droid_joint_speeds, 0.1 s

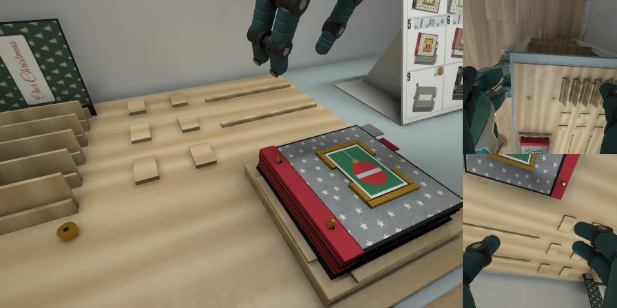R joints 67 70 -49 129 84 -87 -37, 383 -188 174, 16 13 -98, -34 94 7, 80, tips 0 -53 146, 12 44 147, -12 44 147. L joints 110 106 -71 126 -59 102 47, 289 343 354, 1 0 -100, 100 0 1, 126, tips 0 75 145, 12 -74 147, -12 -74 147. Torso joints 482. Base. Head -22 42. Camera 186 -31 243, 69 -28 -67, -37 -93 0

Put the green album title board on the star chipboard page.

[0.12, -0.35, 0.00, -0.60, -0.10, 0.27, -0.95, 0.52, 0.000, 0.032, 0.001, 0.000, -0.030, 0.000, 0.000, -0.031, 0.000, 0.00, 0.00, 0.00, 0.00, 0.00, 0.00, 0.00, 0.00, 0.000, 0.000, 0.000, 0.000, 0.000, 0.000, 0.000, 0.000, 0.000, 0.000, 0.000, 0.000, 0.00, 0.00, 0.00]
